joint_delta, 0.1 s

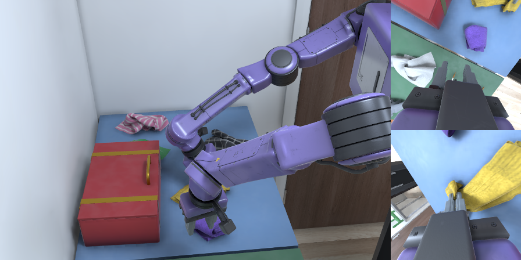R joints 71 -14 53 18 -15 -108 -27, 493 -14 32, -49 -1 -87, 87 1 -49, 6. L joints 122 45 27 101 -49 -42 -23, 516 263 138, 12 -23 -97, -89 -47 0, 40. Torso joints 823. Base. Camera 435 950 890, 10 -82 -57, -99 -11 -2

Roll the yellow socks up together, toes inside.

R527527492572482549503501 L500500500500500500500500 B500500500
